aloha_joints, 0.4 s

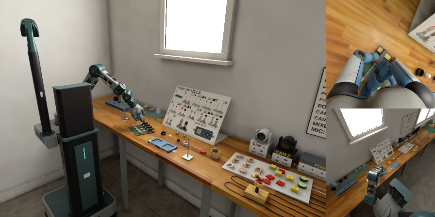R joints 75 74 30 106 -19 21 59, -246 -498 902, -14 -45 -88, -96 30 0, 21, tips 0 -20 158, -23 0 98, 0 20 158, 14 0 132. Torso joints 590. Base. Camera -1471 504 1558, 66 -67 -33, -71 -71 2
[1.306, 1.284, 0.518, 1.858, -0.336, 0.365, 1.036, 0.13, 0.000, -0.020, 0.158, -0.023, 0.000, 0.098, 0.000, 0.020, 0.158, 0.014, 0.000, 0.132, 0.590, 0.000, 0.000, 0.000]

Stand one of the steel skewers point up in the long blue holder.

[1.306, 1.283, 0.566, 1.862, -0.329, 0.315, 1.019, 0.14, 0.000, -0.020, 0.157, -0.023, 0.000, 0.099, 0.000, 0.020, 0.158, 0.017, 0.000, 0.130, 0.590, 0.000, 0.000, 0.000]
